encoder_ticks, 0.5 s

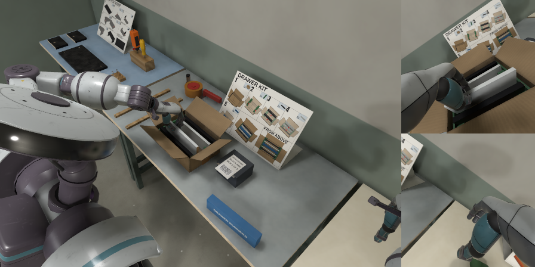R joints 108 75 -80 98 78 -58 20, 757 -495 236, 0 2 -100, 100 10 1, 85, tips 21 5 153, 30 110 155, 6 110 155. L joints 75 82 -62 133 46 -60 61, 584 339 131, 4 -4 -100, -100 0 -4, 6, tips 21 -56 151, 29 -81 154, 6 -82 154. Torso joints 462. Base. Camera 93 -436 1009, 45 54 -71, 76 -65 0
3272,2904,1142,3159,2931,1393,2275,85,21,5,153,30,110,155,6,110,155,2899,2985,1340,3560,2568,1366,2744,6,21,-56,151,29,-81,154,6,-82,154,462,0,0,2048

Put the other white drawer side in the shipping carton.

3272,2904,1142,3159,2931,1393,2275,85,21,5,153,30,111,155,6,110,155,2882,2987,1334,3551,2553,1390,2750,0,23,-81,139,30,-62,147,7,-71,150,462,0,0,2048
